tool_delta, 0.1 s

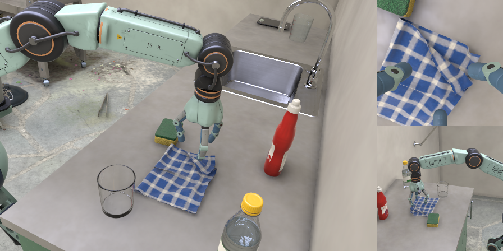R 75 480 622, -2 100 7, 92 5 -39, 71, tips 0 -44 147, 37 22 147, -38 22 147. Camera 1469, 6 56 82, 99 -11 0

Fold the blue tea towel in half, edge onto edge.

R509495511504504540503t500499500i501501500m499501500
